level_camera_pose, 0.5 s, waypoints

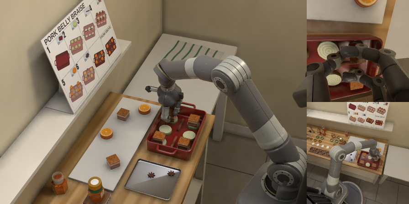R 62 1307 1479, 8 97 22, 34 -24 91, 57, tips 0 -41 176, 30 -21 141, 0 40 179, -30 -21 141. Base. Camera 1376, -1 65 76, 100 1 0
R516827620508597522534476591057t500500500i500500500m500500500r500500500 B500500500

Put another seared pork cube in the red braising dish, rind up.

R496816619490598518541487590057
